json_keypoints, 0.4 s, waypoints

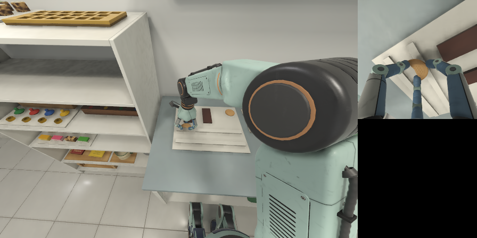R 452 208 878, -1 0 -100, 52 -86 -1, 37, tips 0 -26 146, 25 14 147, -21 12 145. Base. Camera 59 216 1400, 64 5 -76, 8 -100 0
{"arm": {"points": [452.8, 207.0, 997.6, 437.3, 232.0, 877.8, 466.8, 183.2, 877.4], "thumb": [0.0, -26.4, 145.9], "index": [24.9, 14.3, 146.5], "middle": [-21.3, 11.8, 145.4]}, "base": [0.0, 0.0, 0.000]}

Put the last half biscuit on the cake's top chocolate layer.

{"arm": {"points": [433.1, 145.3, 1066.3, 421.4, 164.0, 946.4, 443.9, 127.9, 946.1], "thumb": [0.0, -24.4, 146.1], "index": [20.0, 11.2, 145.0], "middle": [-19.1, 12.5, 144.9]}, "base": [0.0, -0.1, 0.000]}
